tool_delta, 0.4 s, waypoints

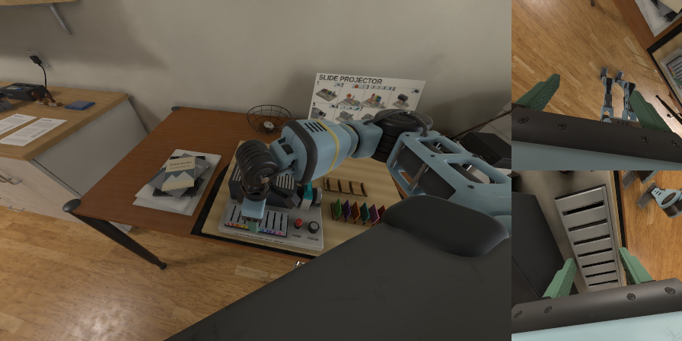R 2 440 233, 0 100 0, -19 0 -98, 68. L -396 119 60, 0 100 0, 91 0 41, 110. Base. Head -24 47. Camera 520, 0 73 68, 100 0 0

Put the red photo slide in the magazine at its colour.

R531487421500501485500 L500500500500500500500 B500500500
